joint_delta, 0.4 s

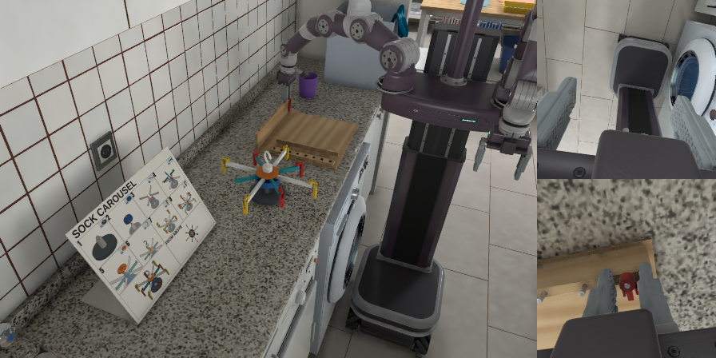R joints 116 70 16 46 1 46 -26, -178 -677 95, 0 -4 -100, -100 2 0, 25. L joints -6 14 17 117 0 32 5, 382 156 281, 0 0 -100, 0 -100 0, 94. Torso joints 919. Base. Camera 1531 -48 971, -74 -31 -59, -39 92 0

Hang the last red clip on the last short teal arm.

R500501500500500499500475 B500500500
